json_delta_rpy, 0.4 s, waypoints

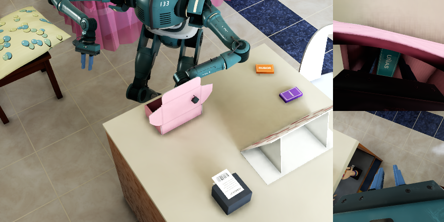R 453 -233 139, 50 1 -87, 1 -100 0, 26. L 461 264 18, 0 0 -100, 79 -62 0, 60. Base. Camera 1609 687 1536, -57 -25 -78, -35 94 -5

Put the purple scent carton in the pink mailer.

{"right": {"position": {"x": -0.2, "y": 0.1, "z": 0.2}}, "left": {"position": {"x": -18.9, "y": 3.2, "z": 89.5}, "rotation": {"roll": 0.0, "pitch": -0.3, "yaw": -3.1}, "grip": 0.67}, "base": {"forward": 0.1, "left": -0.2, "turn_left": 0.0}}
